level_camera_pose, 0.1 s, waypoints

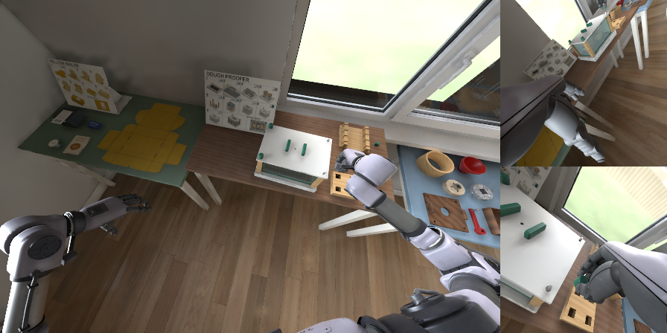R 366 613 309, 0 100 0, 29 0 96, 11, tips 14 36 124, 22 62 125, 5 62 126, -12 42 56, -28 40 51. L -405 589 99, 0 100 0, -68 0 -73, 96, tips 15 12 123, 26 -105 124, 5 -106 125, -16 -106 122, -40 -102 103. Base. Head -17 63. Camera 1703, 0 89 45, 100 0 0
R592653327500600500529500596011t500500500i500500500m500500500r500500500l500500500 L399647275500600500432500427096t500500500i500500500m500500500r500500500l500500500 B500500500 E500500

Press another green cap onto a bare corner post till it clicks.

R580650324500600500526500597000t507541476i498477490m500477487l500500501 B500499500 E501500
